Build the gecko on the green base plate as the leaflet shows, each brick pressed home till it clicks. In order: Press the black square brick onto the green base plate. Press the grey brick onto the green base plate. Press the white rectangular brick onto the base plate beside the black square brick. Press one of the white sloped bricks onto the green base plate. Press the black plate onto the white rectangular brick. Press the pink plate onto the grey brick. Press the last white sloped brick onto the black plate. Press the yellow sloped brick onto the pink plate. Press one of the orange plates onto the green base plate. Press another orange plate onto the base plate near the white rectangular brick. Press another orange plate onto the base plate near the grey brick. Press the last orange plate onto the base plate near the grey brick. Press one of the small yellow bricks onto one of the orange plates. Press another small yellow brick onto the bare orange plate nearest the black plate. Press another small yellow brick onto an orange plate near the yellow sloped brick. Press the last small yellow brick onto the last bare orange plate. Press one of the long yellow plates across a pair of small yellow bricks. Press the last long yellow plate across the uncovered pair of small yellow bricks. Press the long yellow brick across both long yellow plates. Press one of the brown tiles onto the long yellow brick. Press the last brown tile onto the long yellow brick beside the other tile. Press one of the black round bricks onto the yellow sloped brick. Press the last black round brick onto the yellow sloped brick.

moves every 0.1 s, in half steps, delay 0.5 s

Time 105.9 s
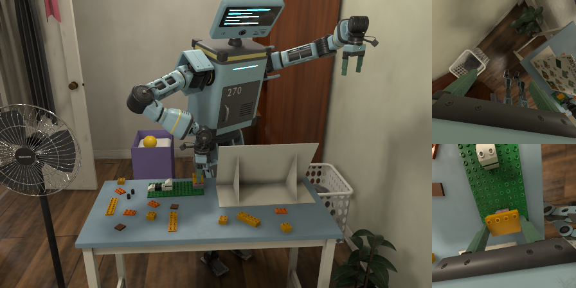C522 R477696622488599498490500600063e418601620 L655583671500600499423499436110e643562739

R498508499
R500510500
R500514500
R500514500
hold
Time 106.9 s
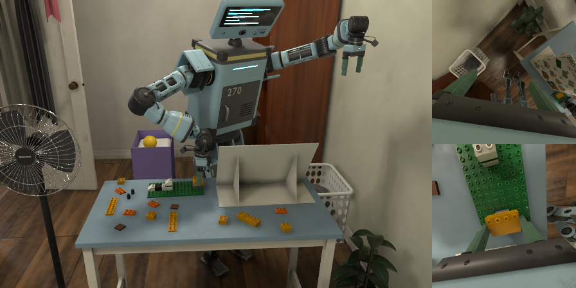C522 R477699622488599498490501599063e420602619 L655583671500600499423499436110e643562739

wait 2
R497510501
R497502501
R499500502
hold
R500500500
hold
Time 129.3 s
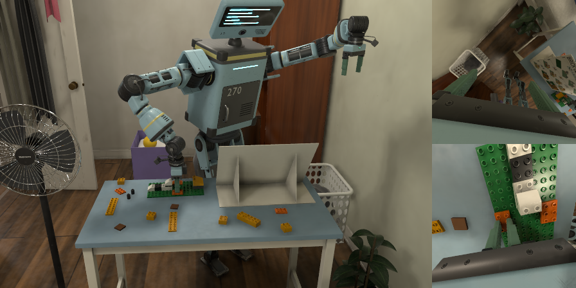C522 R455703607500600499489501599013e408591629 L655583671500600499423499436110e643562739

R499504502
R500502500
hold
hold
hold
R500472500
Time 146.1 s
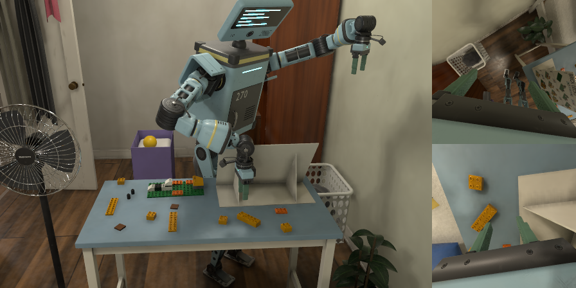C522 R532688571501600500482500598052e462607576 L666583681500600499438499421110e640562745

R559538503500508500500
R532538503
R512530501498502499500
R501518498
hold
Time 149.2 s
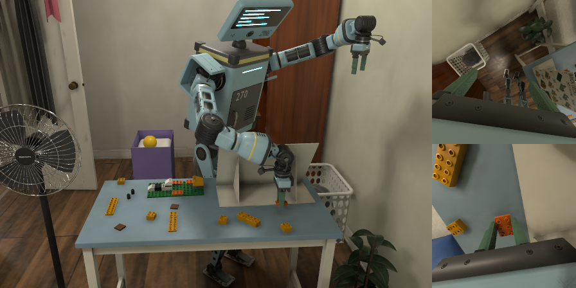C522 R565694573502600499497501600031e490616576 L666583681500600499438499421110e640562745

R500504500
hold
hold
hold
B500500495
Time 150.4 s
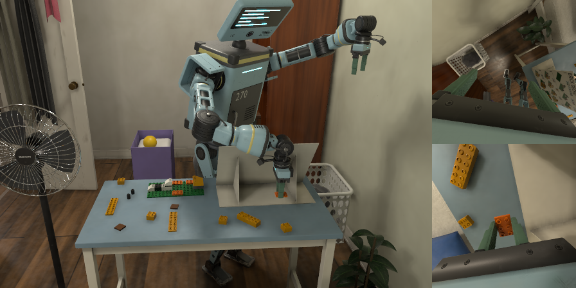C522 R562688572501600500500500600031e485614576 L666583677500600499436499423110e641562740

B506491432
B507490426
R500500500 B508490422
B508490420
B508490418
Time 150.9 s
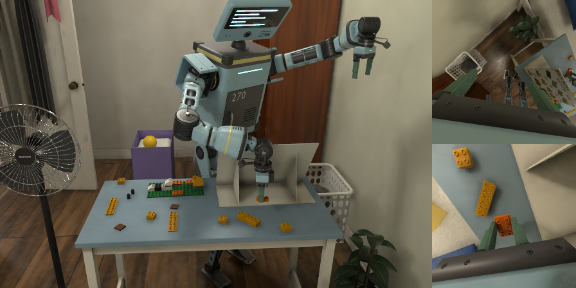C522 R540688563501600499515500599031e466614578 L659583651500600499425499433110e645562718

B507489418
B507489419
B507490421
B508490423
B507491427
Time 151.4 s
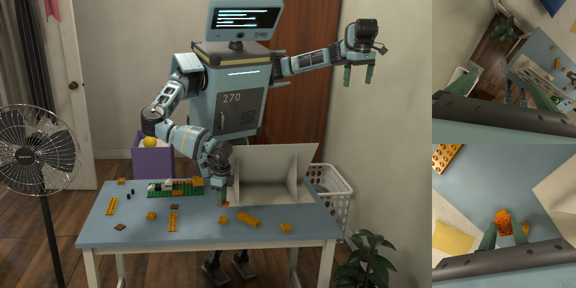C522 R495688556501600499544500590031e425614595 L635583603499600500409499459110e640562668

B507491432
B506492437
B505493444
B504494452
B504495461
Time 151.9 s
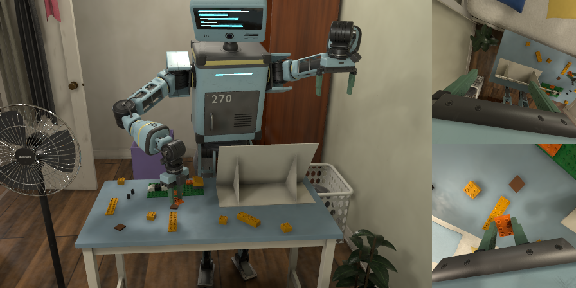C522 R451688563501600499569500573031e396614621 L598583567499600500401499488110e623562627

B504496469
B503497478
B501499487
hold
hold
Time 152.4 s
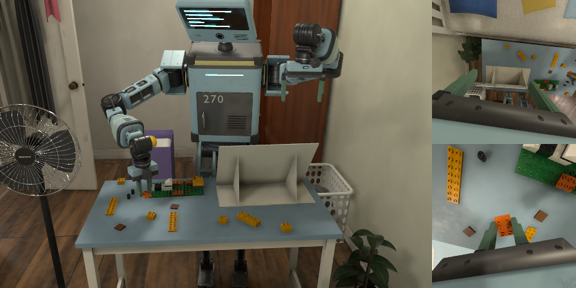C522 R421688576501600499583500556031e381614642 L567583548499600500400499509110e605562604

hold
hold
hold
hold
hold
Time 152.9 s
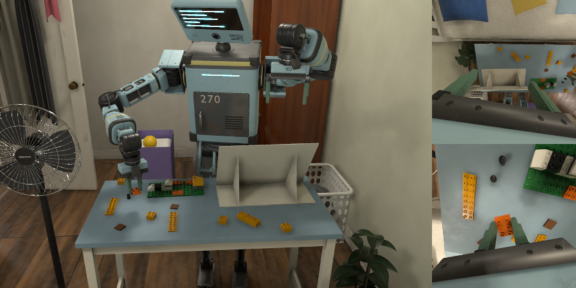C522 R414688580501600499586500551031e379614647 L557583544499600500401499515110e600562599

R520484510500486500500
R545470521500468500500
R576474535500452500500
R600490551500444500500
R613500558500438500500
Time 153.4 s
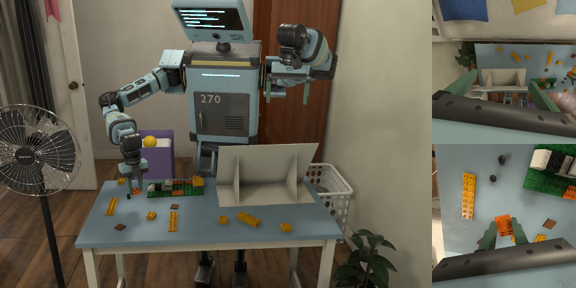C522 R414688580500600499586500551031e379614647 L558583545499600500401499515110e601562599

R617504558502436499500
R616506556502436499500e539514460
R616510556500436500500e547516454
R611516554500438500500
R598528550500444500500
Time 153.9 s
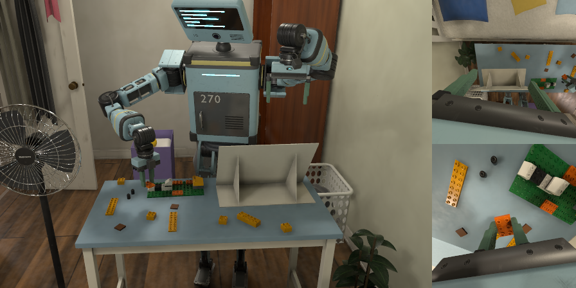C522 R432683589500600498561501579031e381615645 L558583545499600500401499515110e601562599

R563546532500460500500
R529560515500476500500
R509554505
R503538501499498498500
R500520500
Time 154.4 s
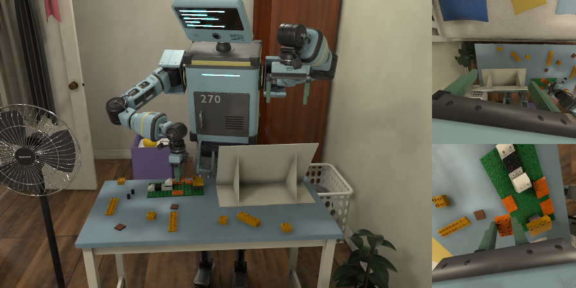C522 R460686603501600499511501599031e391619635 L558583545499600500401499515110e600562599

R500508500500500500500
hold
hold
R498502505
R496504511
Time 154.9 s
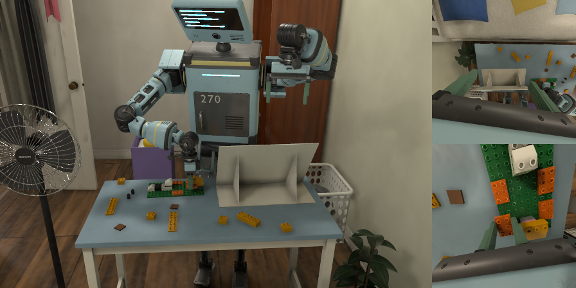C522 R469698607501600499490501600031e398626633 L558583545499600500401499515110e600562599

R497510508
R499516503
R500520500
R500518500
R500514500
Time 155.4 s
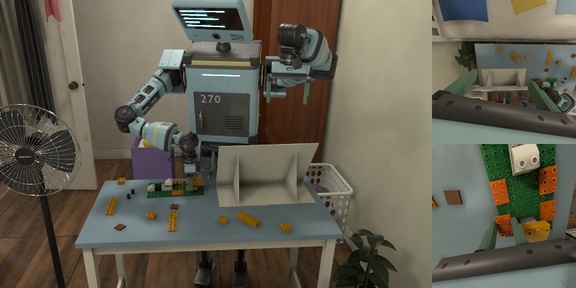C522 R469700608501600499490501600031e398627634 L558583545499600500401499515110e601562599

R500510500
R500508500
R500506500
hold
hold
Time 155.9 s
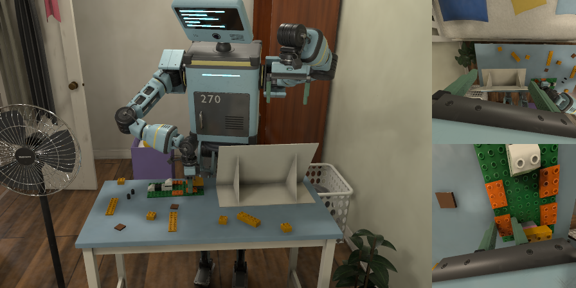C522 R469704609501600499490501600031e398629635 L558583545499600500401499515110e601562599

hold
R500500500
hold
R500500500500500500510
R500500500500500500508
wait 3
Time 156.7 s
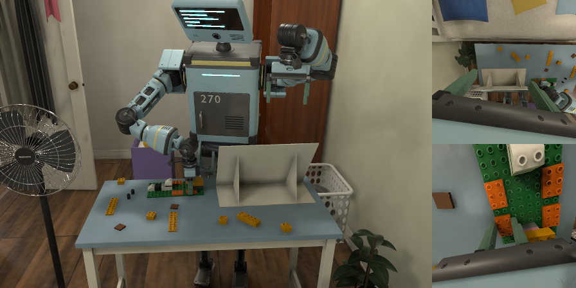C522 R469705609501600499490501600031e399630635 L558583545499600500401499515110e601562599

hold
R500484500
R500472500
R500478500
R500490500
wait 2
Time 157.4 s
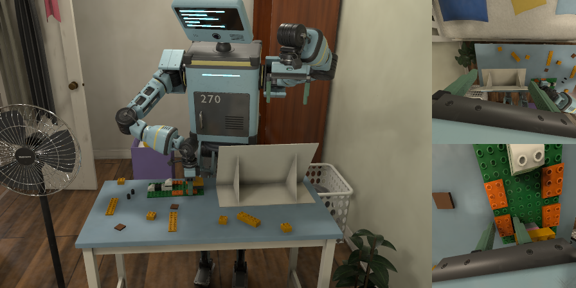C522 R469705609501600499490501600039e399629635 L558583545499600500401499515110e601562599

R500500500500500500474
hold
hold
hold
R500502500
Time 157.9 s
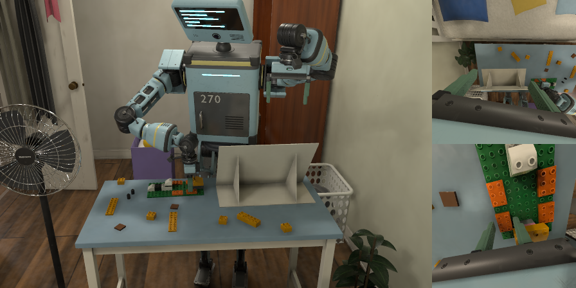C522 R469701609501600499490501600039e398628635 L558583545499600500401499515110e601562599

R500506500
R501510502
R500510500
R500510500
R500512500
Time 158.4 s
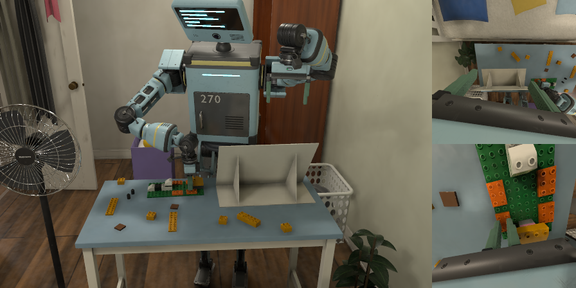C522 R469701609501600499490501600013e398628635 L558583545499600500401499515110e601562599

R501516502
R501520502
R501522502e505504497
hold
hold
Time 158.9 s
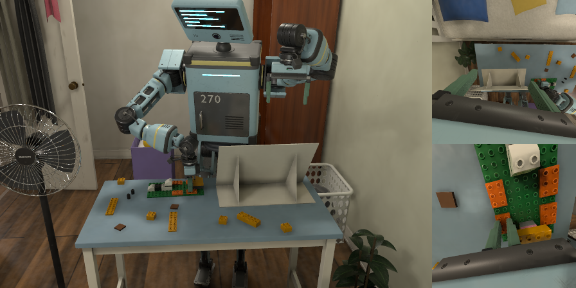C522 R469703609501600499490501600013e398629635 L558583545499600500401499515110e601562599

R501512502
R501502502
hold
hold
R500500500
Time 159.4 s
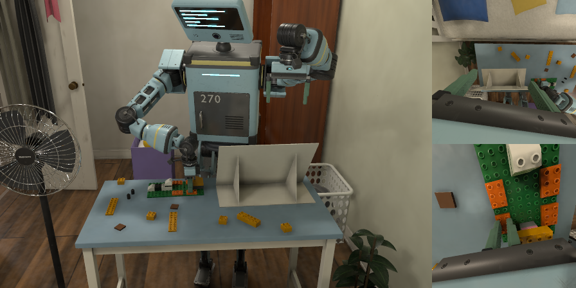C522 R469704609500600499490501600013e399628634 L558583545499600500401499515110e600562599

hold
hold
R500470500
R497440497500500500539
R486426480500506500500
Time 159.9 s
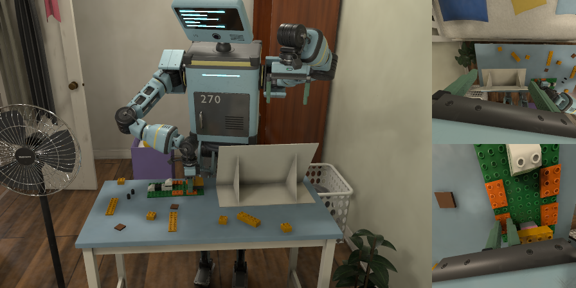C522 R469704609500600499490501600013e399628634 L558583545499600500401499515110e601562599

R473432462500510500500
R454456440501514502500
R439486420503516501500
R433504412502518499500
R433508412500518500500
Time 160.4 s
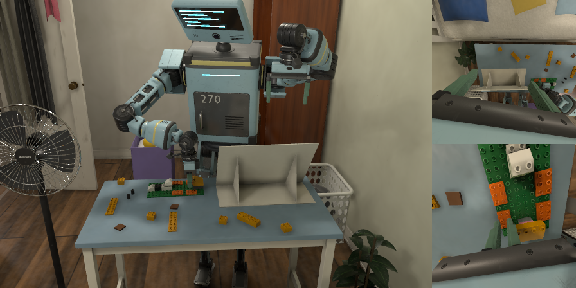C522 R468695608501600499491501600021e397626634 L558583545499600500401499515110e601562599

R436508413498518501500e503486492
R435508411498518501500e508486488
R435510411498518501500
R437516417500516500500
R447524428500514500500
